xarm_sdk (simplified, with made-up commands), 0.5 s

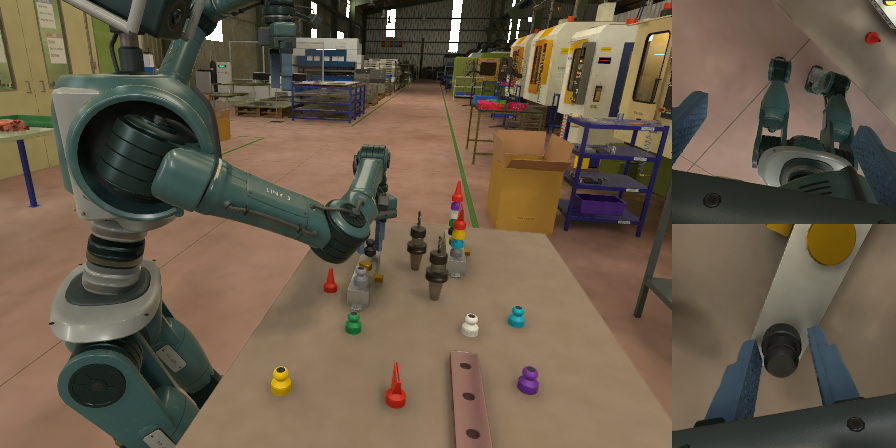R 491 29 57, 0 0 -100, -99 -10 0, 36. L 314 159 416, 0 0 -100, 0 -100 0, 110. Base. Camera 108 -860 457, 30 89 -34, 95 -31 2
right.set_servo_cartesian([491.2, 29.2, 57.4, -179.9, -0.1, -84.2])
right.set_gripper_position(282)
left.set_servo_cartesian([313.7, 159.4, 416.5, -180.0, 0.0, 0.0])
left.set_gripper_position(850)
base.move(0.0, 0.0, 0.0)

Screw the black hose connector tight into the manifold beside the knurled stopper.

right.set_servo_cartesian([493.4, 26.5, 52.6, -180.3, 0.1, -21.0])
left.set_servo_cartesian([314.0, 159.4, 416.1, -180.0, 0.0, 0.0])
